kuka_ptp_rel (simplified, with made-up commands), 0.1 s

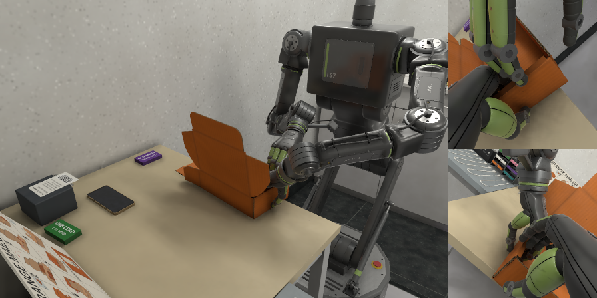R joints 10 6 -44 121 -20 -72 32, 441 14 871, 39 10 -92, 89 22 40, 63, tips 15 7 125, 21 87 126, 4 83 126, -12 87 122, -27 89 109. L joints 68 20 -82 64 105 -61 -65, 520 22 816, 1 0 -100, 13 99 0, 5, tips 16 -45 119, 21 -66 123, 4 -64 123, -12 -66 120, -27 -70 109. Torso joints 415. Base. Camera 1205 485 1402, -65 -61 -44, -68 73 -2

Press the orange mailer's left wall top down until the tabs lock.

R: PTP_REL {A1 1.71, A2 1.29, A3 -0.41, A4 1.03, A5 2.16, A6 -1.55, A7 0.01}
R: GRIP(66.7)
R: SET_middle({middle_x 0.3, middle_y 1.3, middle_z 0.0})
L: PTP_REL {A1 0.09, A2 0.14, A3 -0.03, A4 0.35, A5 -0.06, A6 0.04, A7 0.25}
L: GRIP(0.0)
